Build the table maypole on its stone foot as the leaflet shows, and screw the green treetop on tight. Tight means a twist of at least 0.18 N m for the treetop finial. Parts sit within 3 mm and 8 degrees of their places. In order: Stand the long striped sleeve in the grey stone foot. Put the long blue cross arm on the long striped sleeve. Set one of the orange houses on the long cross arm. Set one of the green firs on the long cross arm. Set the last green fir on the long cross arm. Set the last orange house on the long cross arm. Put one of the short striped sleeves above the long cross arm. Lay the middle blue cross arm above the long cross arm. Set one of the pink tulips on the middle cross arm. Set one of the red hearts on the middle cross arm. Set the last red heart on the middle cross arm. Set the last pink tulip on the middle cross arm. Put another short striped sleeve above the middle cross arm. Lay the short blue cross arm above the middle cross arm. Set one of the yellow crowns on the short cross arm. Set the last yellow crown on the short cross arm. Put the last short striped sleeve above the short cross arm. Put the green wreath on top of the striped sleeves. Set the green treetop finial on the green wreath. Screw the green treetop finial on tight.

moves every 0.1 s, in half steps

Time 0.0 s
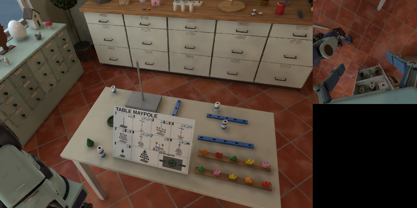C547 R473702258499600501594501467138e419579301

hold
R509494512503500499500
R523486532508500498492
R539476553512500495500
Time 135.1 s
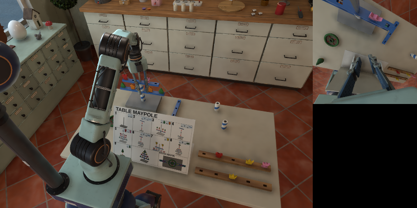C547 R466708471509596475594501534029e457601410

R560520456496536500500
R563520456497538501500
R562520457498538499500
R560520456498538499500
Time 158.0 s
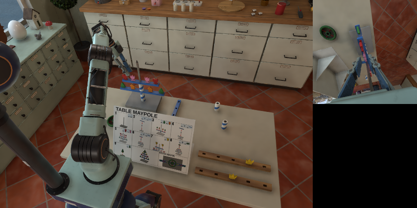C547 R442704511539591489527500596026e434625434

hold
hold
R522490494501508505500
R549482487503518511500
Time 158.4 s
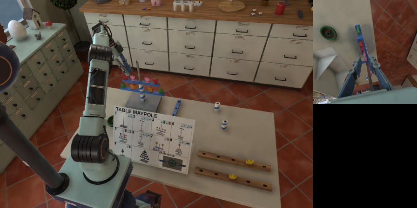C547 R443703510538592488530500596026e435624434

R577476475505524515500
R591476467508528518503
R599480461509530519503
R599490458508530518505
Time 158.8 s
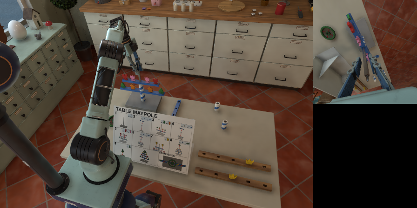C547 R462698504523596487548500588029e450616426

R599502461509532517500
R599512465512532516504
R602522469513532514500
R598526471513532514505e568502463
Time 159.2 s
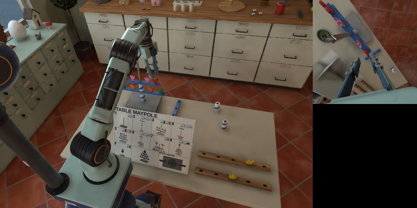C547 R483701496509599492568500574036e465612417

R596534475514534513500
R594538478514534513504
R592540482515532511500
R593542483517532510504
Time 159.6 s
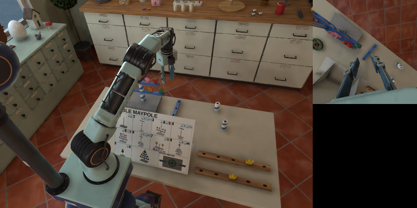C547 R504709491498600501584501554044e478615410

R593546483518534508500
R592546485517534507500
R591546486518534506500
R591544486519532504500
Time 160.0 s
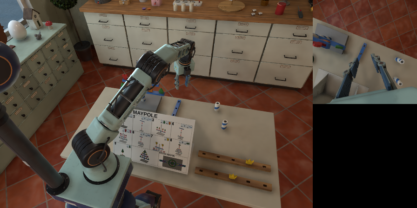C547 R524719488494599515595501531048e489620404

R591544486519532504500
R593548487520534502503
R593548487521534500500
R590544488521532500500
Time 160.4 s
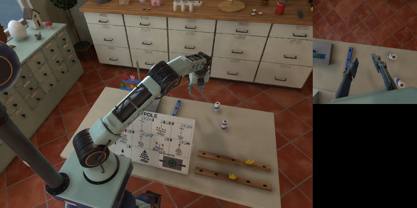C547 R544729485497595530600501507051e498628398

R593544487519534499500
R593546487520534498500
R590546488519532495500
R589544487519532495500
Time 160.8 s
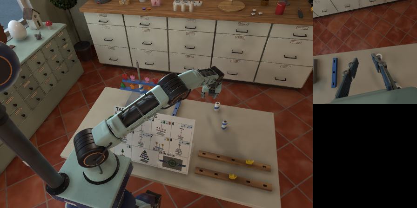C547 R564739482507590543598501482051e506638393

R575536491515526495500
R553526492512520495500
R527512497
R507504500
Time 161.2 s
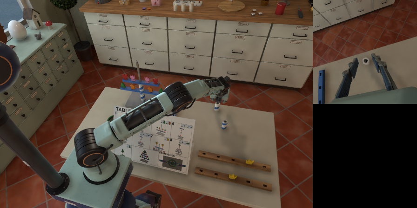C547 R576745480515586548595501468051e509645391

hold
hold
R499516502
R499532502500502500500
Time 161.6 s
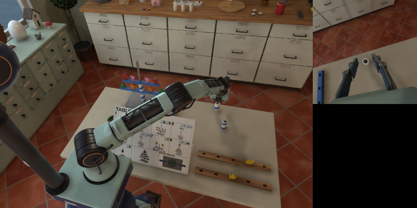C547 R576746480516586548595501468051e509645391

R499542502
R499540502
R497540501
R497534501
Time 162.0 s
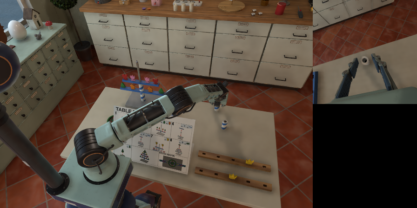C547 R576755480516586548594501467051e510651392

R499520502
R502504501
hold
hold
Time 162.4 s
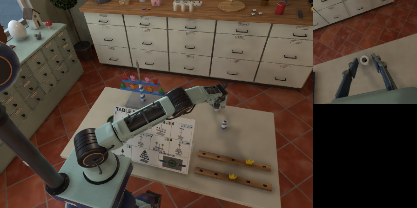C547 R575757480516586548594501467051e510653393

R500500500500500500460
R500500500500500500460
R500500500500500500460
R500500500500500500460
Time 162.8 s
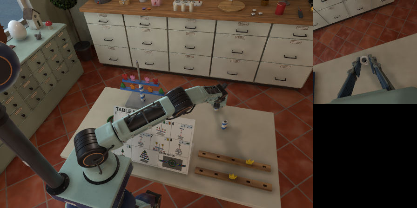C547 R575757480516586548594501467027e510653393

hold
hold
R500496500
R497478501
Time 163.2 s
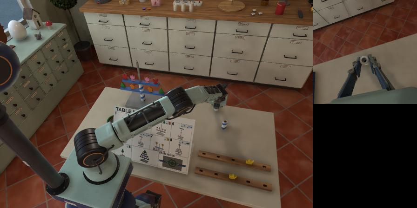C547 R575757481516586548594501467027e510653393

R493456500500498500500
R471436506500494500500
R446428513500490500500e487426483
R426426515500486500500
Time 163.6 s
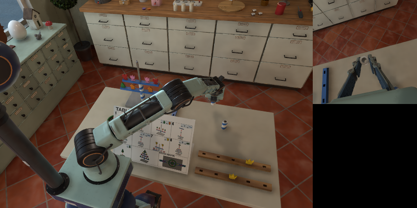C547 R567743482515586550596500472027e508641390

R419430515499484502500
R416434516499482502500
R415436518499482502500
R414436517499482502500
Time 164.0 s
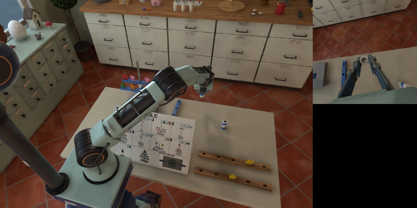C547 R549728486508586551599500484027e502625387

R413438518499480502500
R413438518499480502500
R415438518499482502500
R413436518499482502500
